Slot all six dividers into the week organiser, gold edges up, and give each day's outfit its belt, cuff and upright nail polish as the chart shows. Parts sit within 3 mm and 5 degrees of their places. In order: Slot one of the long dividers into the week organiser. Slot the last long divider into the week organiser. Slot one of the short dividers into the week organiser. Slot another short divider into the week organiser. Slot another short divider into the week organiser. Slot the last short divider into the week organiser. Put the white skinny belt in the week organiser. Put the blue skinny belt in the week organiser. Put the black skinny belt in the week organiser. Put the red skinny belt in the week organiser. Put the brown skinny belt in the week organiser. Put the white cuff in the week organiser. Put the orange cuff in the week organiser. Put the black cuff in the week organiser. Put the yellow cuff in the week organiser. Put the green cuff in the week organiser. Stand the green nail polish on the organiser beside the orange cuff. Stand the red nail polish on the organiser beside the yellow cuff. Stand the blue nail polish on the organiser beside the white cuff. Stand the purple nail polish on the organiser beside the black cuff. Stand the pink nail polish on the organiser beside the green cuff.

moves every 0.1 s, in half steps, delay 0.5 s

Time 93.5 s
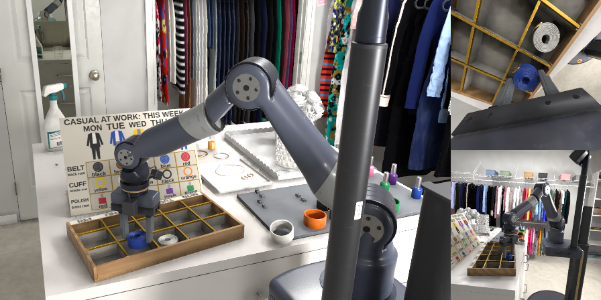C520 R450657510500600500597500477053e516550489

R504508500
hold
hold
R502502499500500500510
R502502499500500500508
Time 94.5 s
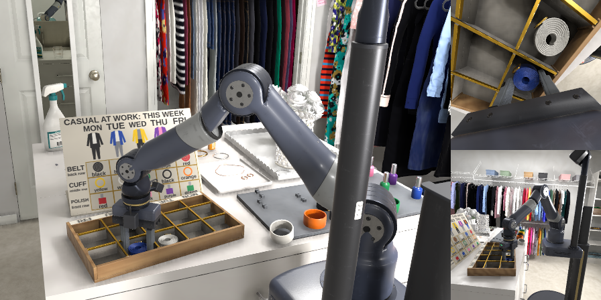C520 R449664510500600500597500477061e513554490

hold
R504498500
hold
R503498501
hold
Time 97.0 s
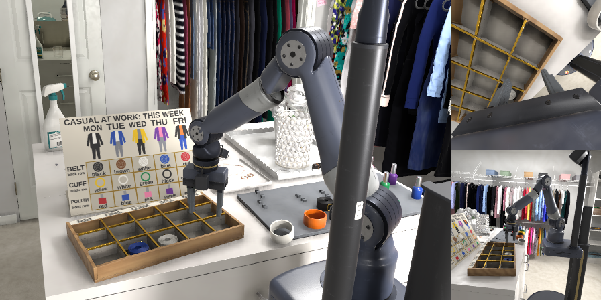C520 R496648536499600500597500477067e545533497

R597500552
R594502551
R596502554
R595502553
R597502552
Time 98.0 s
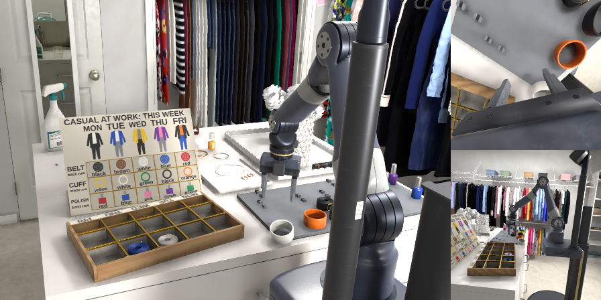C520 R550649566499600500597501477070e566532508

R583508545
R562514533
R541516521
R518510509
hold
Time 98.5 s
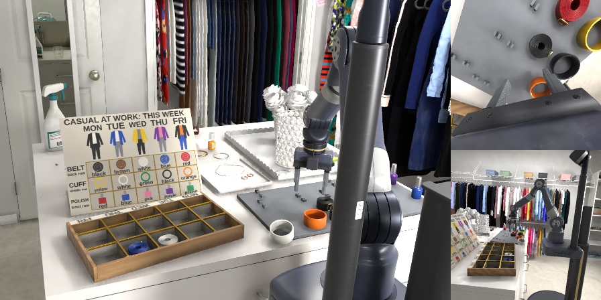C520 R575650580499600500597501477070e576536517

hold
hold
hold
R499500498
R497500499
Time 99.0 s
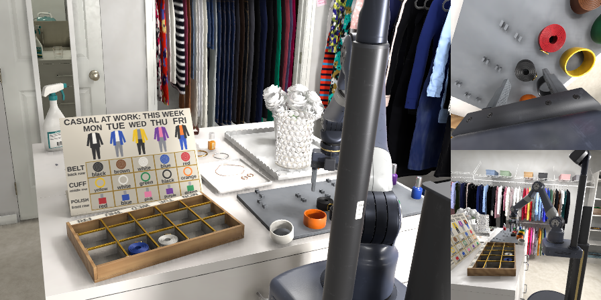C520 R583653584500600500597500477070e580539522

hold
hold
hold
R501520497500488500500
R503540496500478500500
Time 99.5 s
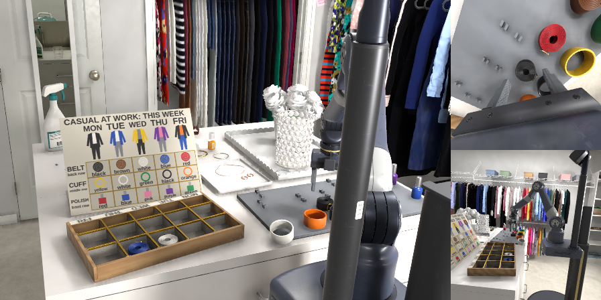C520 R582653584500600500597500477070e580539522

R502540499500484500500
R502528499500494500500
R501520497
R501514497
R499506498
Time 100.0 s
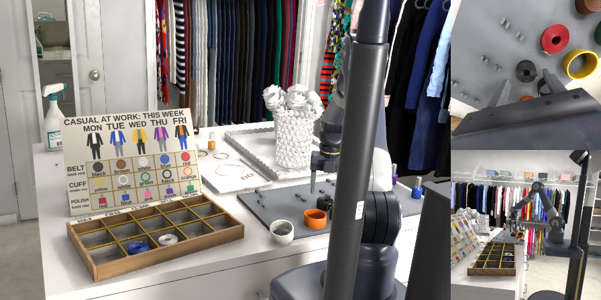C520 R582659584500600500599500487070e580541524

R499502498
hold
R502498499500500500460
R502498499500500500460
R500498500500500500460
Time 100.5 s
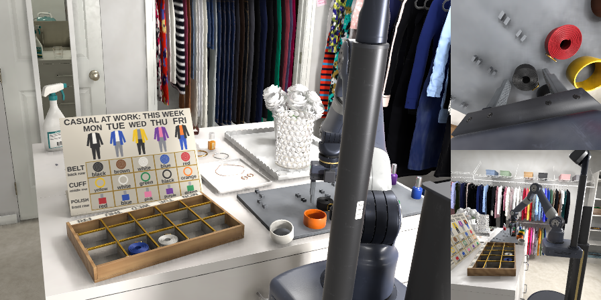C520 R582663584500600500599500488070e580543527

R499500498500500500460
R499500498500500500490
R501500497500500500490
R502500499500500500490
hold
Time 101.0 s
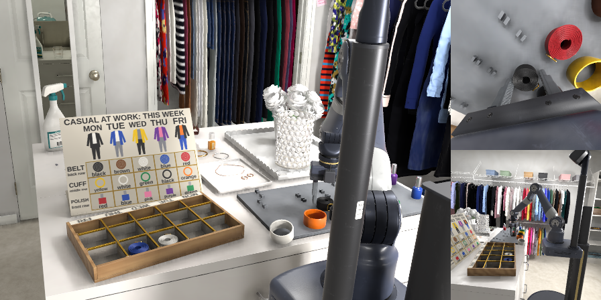C520 R582663584500600500599500488054e580543527

hold
hold
hold
hold
R499480498
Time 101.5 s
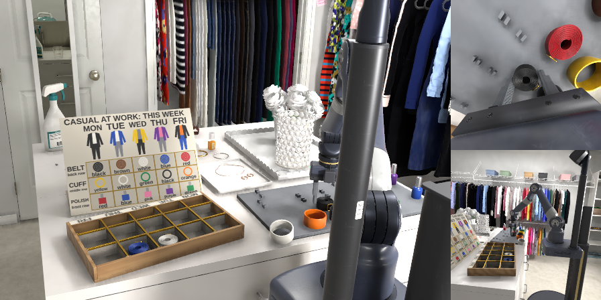C520 R583663584500600500599500488053e580543527

R499462498
R496448497
R488446493
R462454480500502500500
R438468467
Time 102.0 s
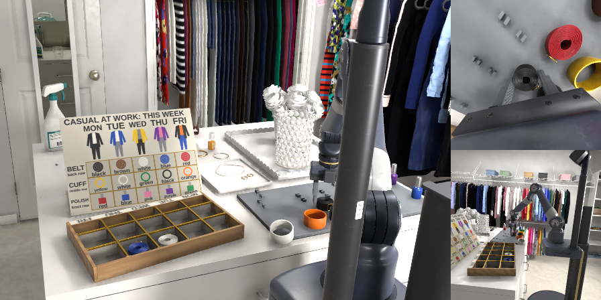C520 R582662584500600500599500488053e580542527

R421484458500502500500
R413494455500504500500
R412498453
R409498452501504502500
R409498452
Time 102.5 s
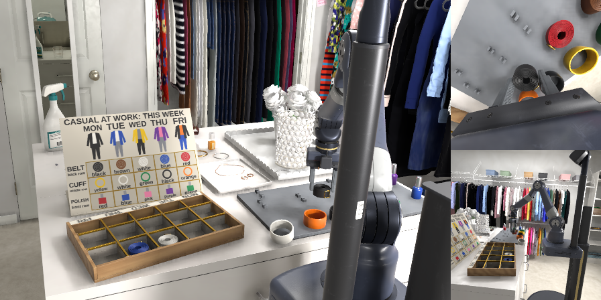C520 R572649579500600500599500487053e577536517

R409500452498502501500
R412500453498504501500
R410500454
R409498452501504502500
R410500454
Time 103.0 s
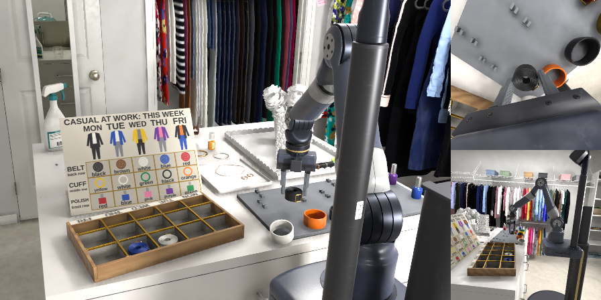C520 R547649566500600500599500484053e567532509

R409500452501502502500
R410500454500504500500
R415502456
R421508459499502503500
R444512471499502503500
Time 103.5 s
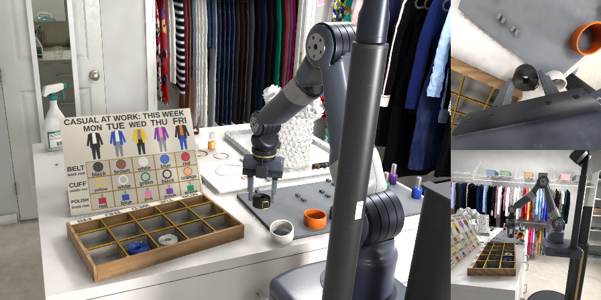C520 R525649555500600500598500481053e557532504

R465514481
R485510492
hold
hold
hold
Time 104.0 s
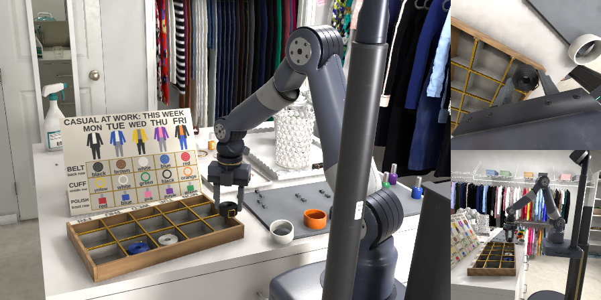C520 R504651544500600500598500478053e547534501

hold
hold
R504498500
hold
hold
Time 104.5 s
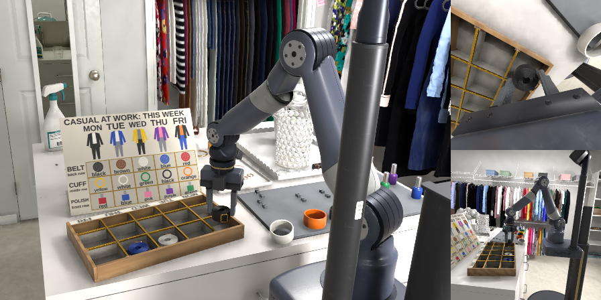C520 R501653543500600500598500478053e545535502

hold
R502508499
R501520497
R501528497
R502532499
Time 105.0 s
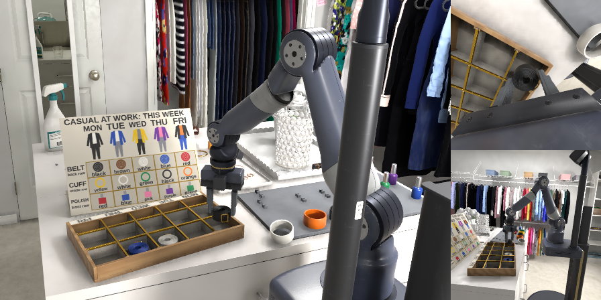C520 R502652543500600500598500478053e545535502

R502532499
R502530499
R504522498
R504516498
hold
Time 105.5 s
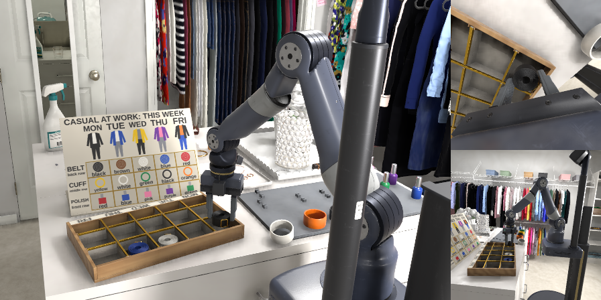C520 R502658543500600500598500478053e542537504

hold
hold
R500500500500502500510
R500500500500502500508
hold
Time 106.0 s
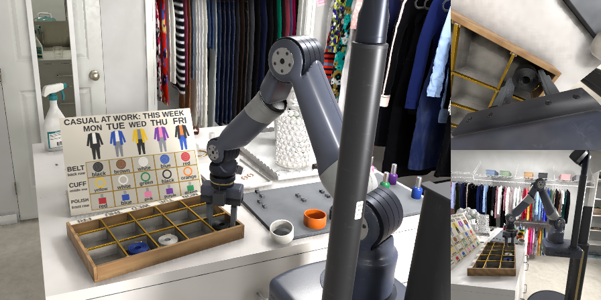C520 R502664542500600500598500478053e540540507

hold
hold
hold
hold
hold
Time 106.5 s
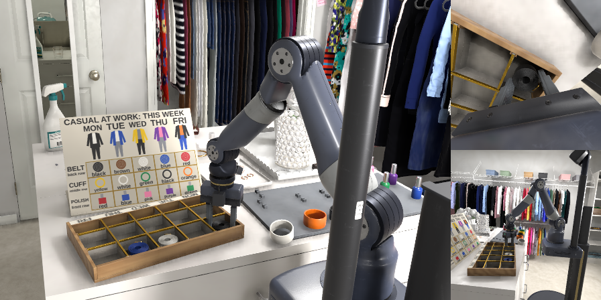C520 R502664542500600500597500477053e540540507

hold
hold
R504478500
R503458501
R503440501
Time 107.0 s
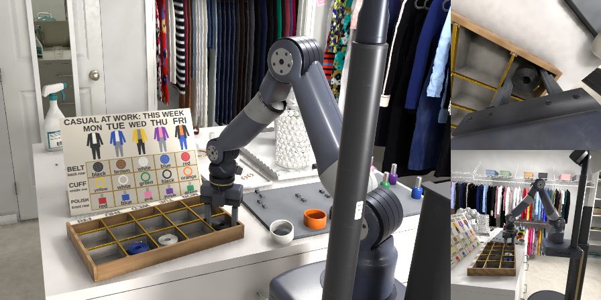C520 R501664543500600500597500477061e539540507

R507436501
R527446511
R554462526500502500500
R577478537500504500500
R591490544500504500500
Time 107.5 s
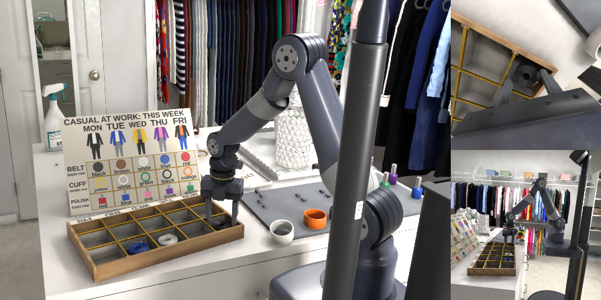C520 R502657543500600500597500477061e543537503

R597498547500504500500
R597502547500504500504
R595504546502504499500
R597504547501504497500
R597502547499504498500
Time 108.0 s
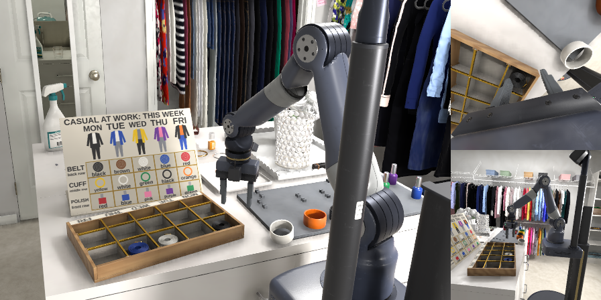C520 R519648551499600500597501475061e554532501

R595502546500504500504
R595502546502504499500
R597502547502504499500
R597504547499504498500
R597504547499504498503
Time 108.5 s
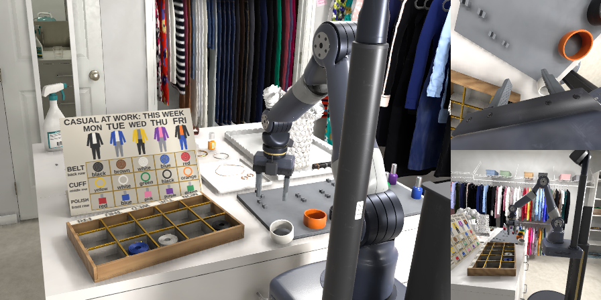C520 R545648564499600499596500471069e564532507

R597502547502506499500
R597502547
R594504544499504498500
R595504546499504498500
R589506544502504499500
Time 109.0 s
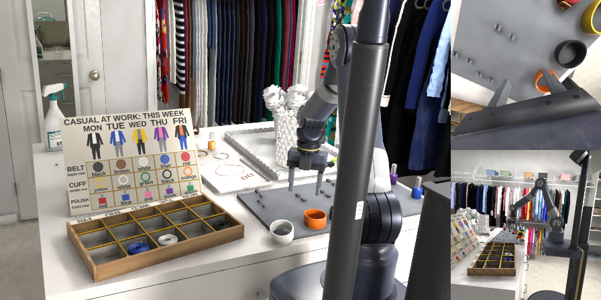C520 R571649577499600500595500468072e574534514

R580508540502504499500
R562514528
R537516518
R517510508502502499500
hold
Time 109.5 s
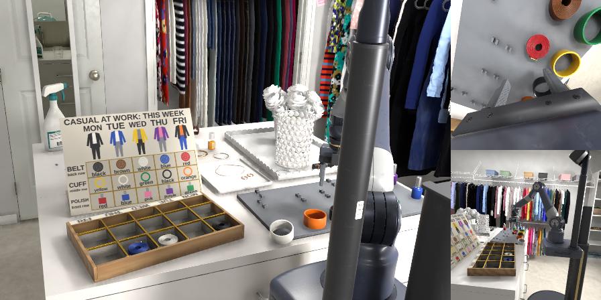C520 R596651590499600500593501464072e585540523

hold
hold
hold
hold
R498500496
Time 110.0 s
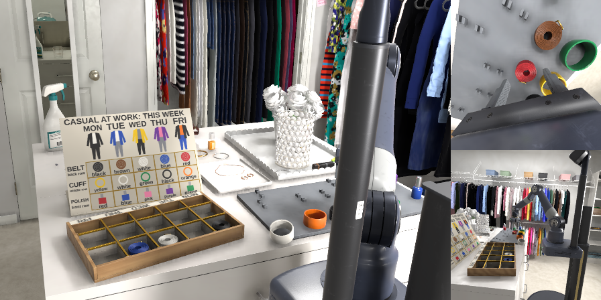C520 R603653594500600500593500463072e590544528

hold
R497498499
hold
hold
R501520497
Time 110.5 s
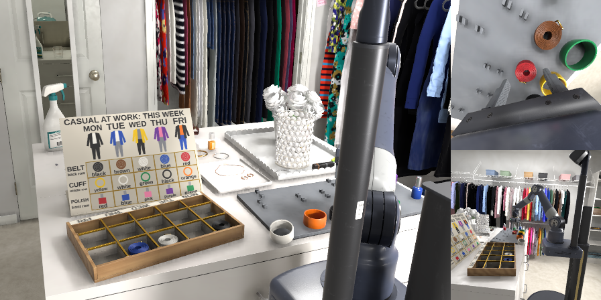C520 R603653593500600500593500463072e590544528

R503540496
R503542496
R501528497
R499518498500500500500
R499514498
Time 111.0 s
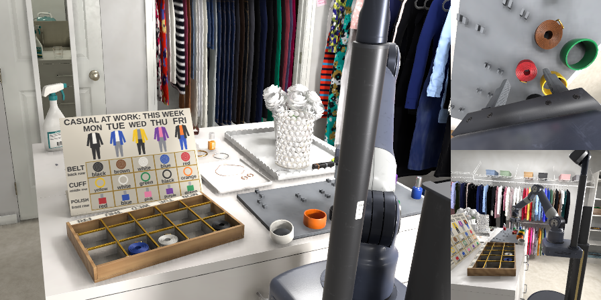C520 R603656593500600500593500463072e590545528

hold
hold
R500498500500500500460
R500500500500500500460
R499500498500500500460
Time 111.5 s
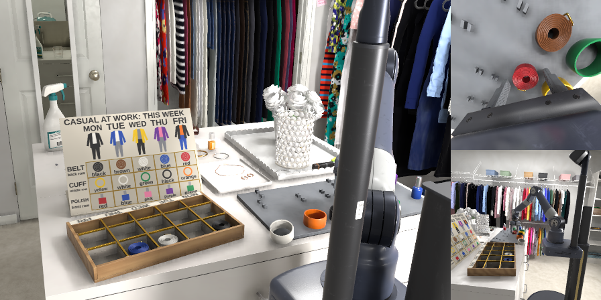C520 R603663593500600500593500463072e591548532

R501498497500500500460
R501498497500500500490
R500498500500500500490
R499498498500500500490
hold
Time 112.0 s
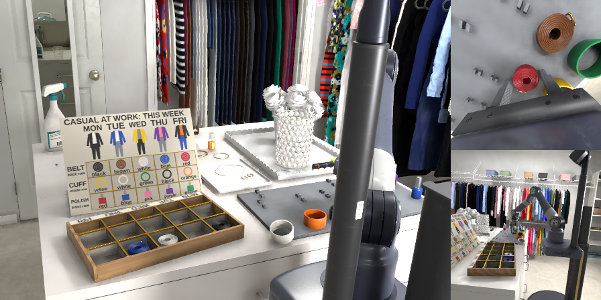C520 R603663593500600500593500463055e591548532

hold
hold
hold
hold
R500478500
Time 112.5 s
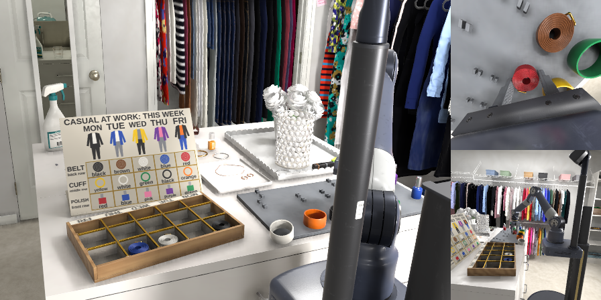C520 R603663593500600500593500463054e591548532

R499456498
R493444494
R482446489500498500500
R455458475
R430472458500498500500
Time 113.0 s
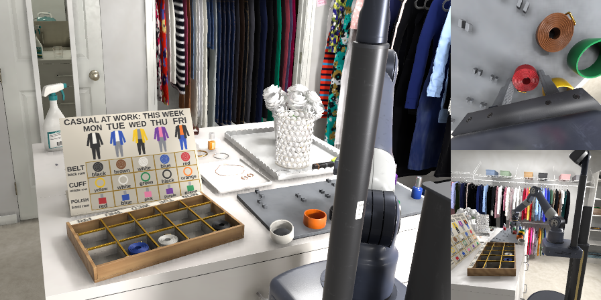C520 R603662593500600500593500463054e591548532

R412486449500498500500
R407494447500498500500
R402498446500498500500
R404498446
R404500446498496501500
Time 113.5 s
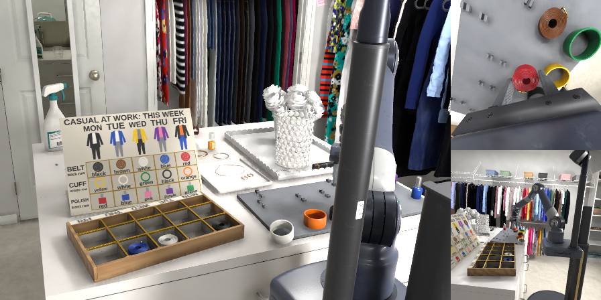C520 R594650588500600500593500464054e585539522

R405500447
R404500446
R404498446501498502500
R404498446501496502500
R407498447
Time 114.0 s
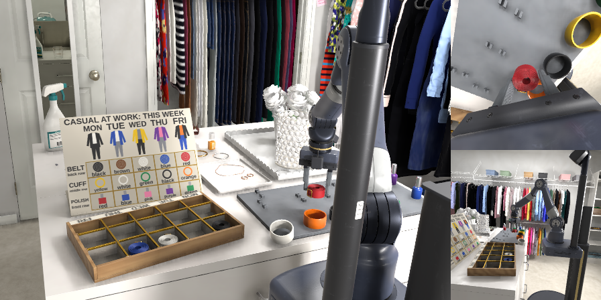C520 R565649572501600500594499466054e574533513

R404500446498498501500
R404500446498498501500
R405500447501498502500
R405500447501496502500
R405498447
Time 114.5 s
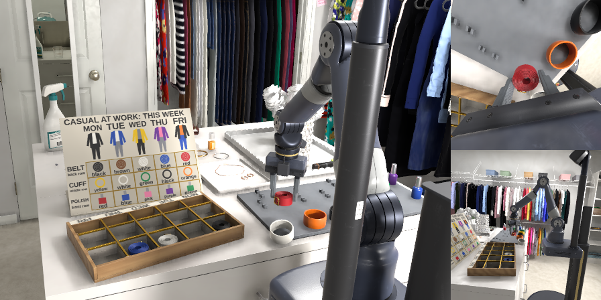C520 R539649557501600500595499468054e564531505

R403498448
R405500447498498501500
R402500446
R403500448499496503500
R405500447
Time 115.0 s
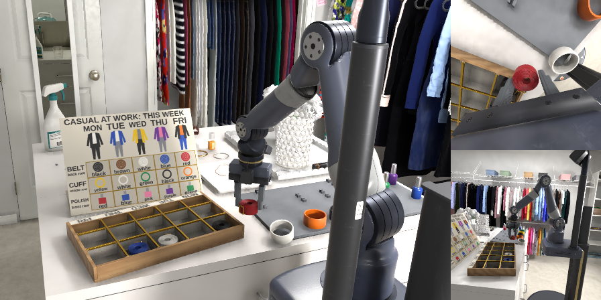C520 R515649544501600500596500471054e553531499

R405500447501498502500
R404500446500498500500
R405500447
R405500447499498503500
R407500448499496503500
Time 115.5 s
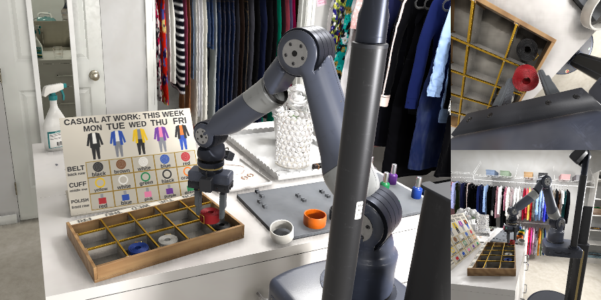C520 R489650530500600500596500473054e541535495

R407498448
R405498447500498500500
R407500447501498502500
R409504448501496502500
R418506452
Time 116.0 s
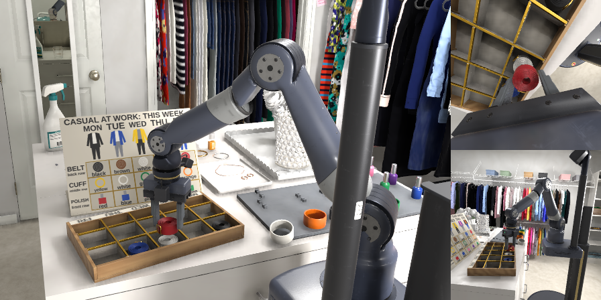C520 R463650516500600500597500475054e526542491

R440512466
R463514478
R484510490
hold
R502498499
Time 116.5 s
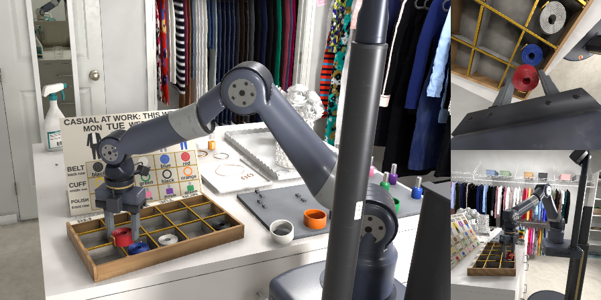C520 R437651501501600500597499477054e511554485

hold
hold
hold
R504498503
R505498502
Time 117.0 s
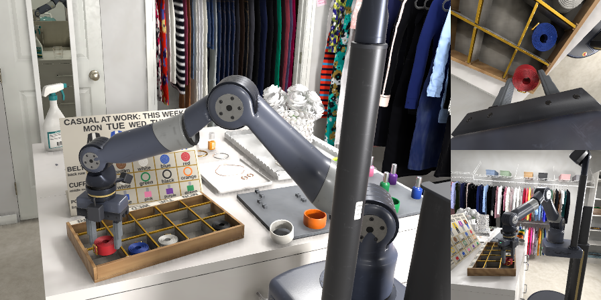C520 R432653498500600500597500477054e507559484

hold
hold
hold
R501506502500498500500
R501516502
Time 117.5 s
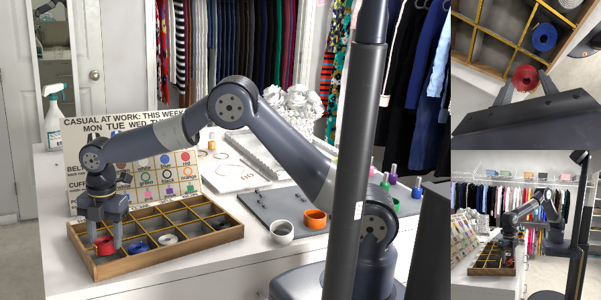C520 R432653499500600500597500477054e507558484

R501526502
R503532501
R504532500
R504528498
R502522499
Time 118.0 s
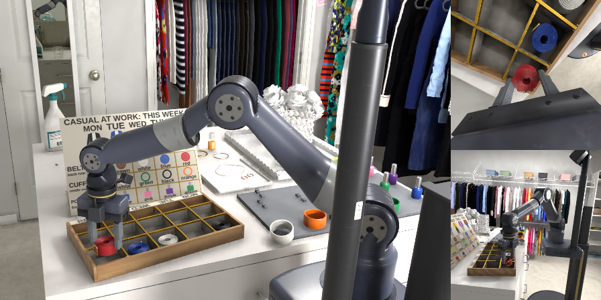C520 R432655499500600500598500478054e506559484

R502516499
R502506499
hold
hold
R502500499500500500510
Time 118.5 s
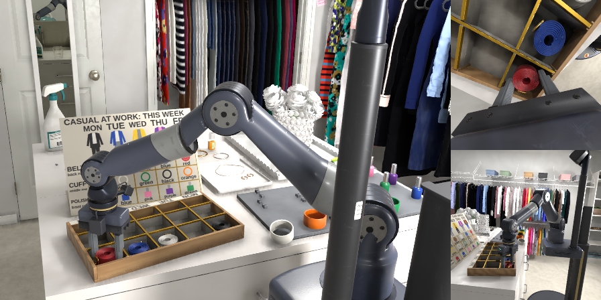C520 R432664499500600500598500478054e504563485

R502500499500500500507
hold
hold
hold
hold
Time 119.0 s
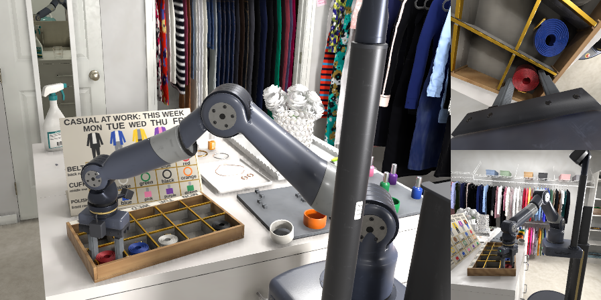C520 R432664499500600500598500478054e504563485

R503478501
R503456501
R504438500
R511434504500498500500
R533444518500492500500
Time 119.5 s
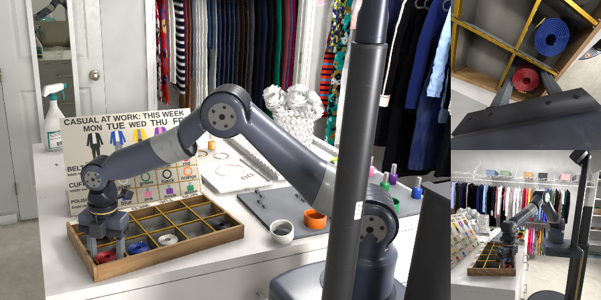C520 R432664499500600500598500478061e504563485

R561462531500488500500
R582478543500484500500
R594490549499482498500
R600498553499482498500
R600500553500482500503
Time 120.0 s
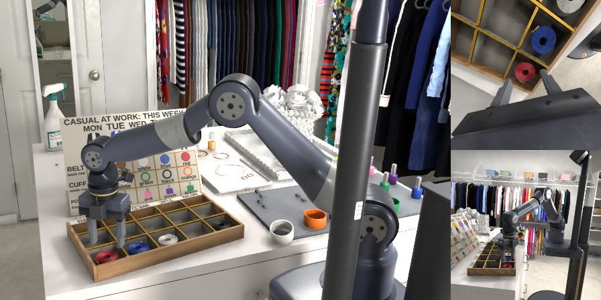C520 R435650501500600500598500481061e510555485

R599498551500482500500
R602498552500482500500
R599500551500482500500
R600500553499482498500
R602500552499482498500
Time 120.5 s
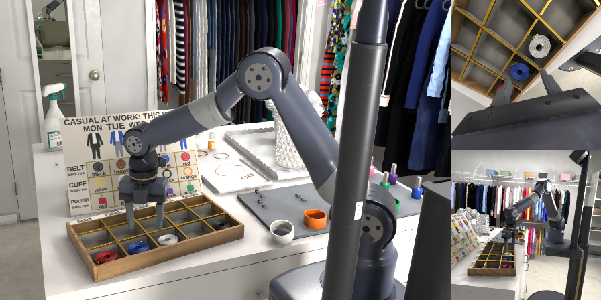C520 R462648515500600500600500499064e525542490

R601500550502482499503
R600500553502482499500
R599500551500482500500
R600500553500482500500
R600500553501482497503
